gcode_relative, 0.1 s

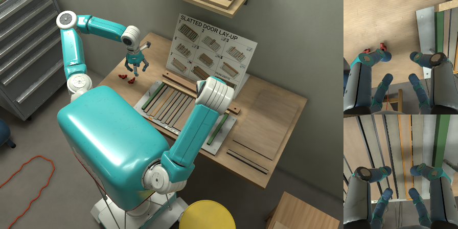R 413 -104 878, 1 0 -100, -61 -80 -1, 45, tips 0 -29 123, 29 0 123, 0 29 123, -29 0 123. L 358 292 934, 1 0 -100, 71 -70 1, 44, tips 0 29 123, 29 0 123, 0 -29 123, -29 0 123. Base. Camera -163 -552 2005, 36 41 -84, 73 -69 -3

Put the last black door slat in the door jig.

T1 G91 G1 X0.1 Y-25.6 Z6.7 A0.0 B0.0 C-8.0 S44.9
